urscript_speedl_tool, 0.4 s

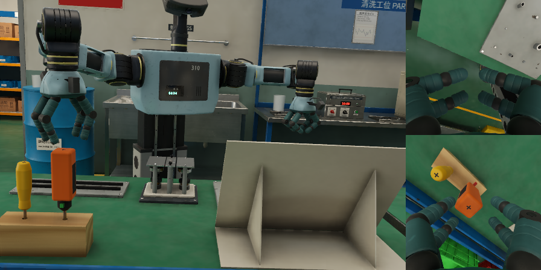R -282 167 777, 1 100 2, 68 -2 73, 50, tips 18 -33 131, 19 33 131, -19 33 131, -19 -33 131. L 349 235 1274, 0 100 0, -89 0 -45, 13, tips 18 14 109, 19 -14 109, -19 -15 109, -19 14 109. Base. Camera 415, 1 19 98, 100 -5 0

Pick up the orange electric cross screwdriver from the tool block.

speedl(in_tool([-0.001, -0.003, 0.000, 0.00, 0.00, -0.01]), a=5) # right
rq_move(132) # right
set_thumb([0.000, -0.004, 0.000]) # right
set_index([0.000, 0.009, 0.002]) # right
set_middle([0.000, 0.011, 0.001]) # right
set_ring([0.000, -0.009, 0.002]) # right
speedl(in_tool([0.000, 0.000, 0.000, 0.00, 0.00, 0.00]), a=5) # left
rq_move(227) # left
set_thumb([0.000, 0.000, 0.000]) # left
set_index([0.000, 0.000, 0.000]) # left
set_middle([0.000, 0.000, 0.000]) # left
set_ring([0.000, 0.000, 0.000]) # left
set_base([0.000, 0.000, 0.000])
